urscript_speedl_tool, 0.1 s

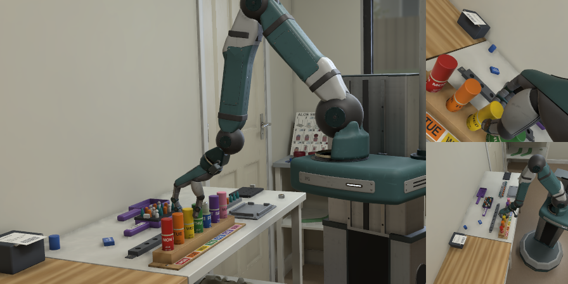R -84 383 1543, -6 100 3, -92 -7 38, 28, tips 15 24 124, 18 69 126, 4 65 124. Base. Camera 487, 0 12 99, 100 4 0

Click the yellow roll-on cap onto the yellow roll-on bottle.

speedl(in_tool([0.000, 0.000, 0.000, 0.00, 0.00, 0.00]), a=5)
rq_move(150)
set_thumb([-0.001, 0.012, -0.001])
set_index([0.008, -0.016, 0.000])
set_middle([0.000, 0.000, 0.000])
set_base([0.000, 0.000, 0.00])
